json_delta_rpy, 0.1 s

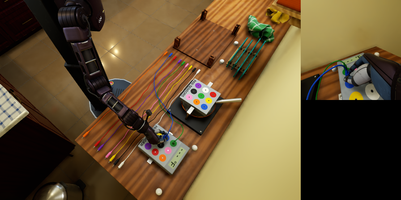R 509 -522 98, 72 29 -63, 35 -94 -3, 2, tips 13 28 105, 13 49 106, 6 37 55, -8 35 49, -18 35 44. Base. Camera 476 -764 942, -7 46 -89, 99 12 -2

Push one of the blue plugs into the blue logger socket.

{"arm": {"position": {"x": 0.4, "y": 0.7, "z": -0.8}, "grip": 0.00}}
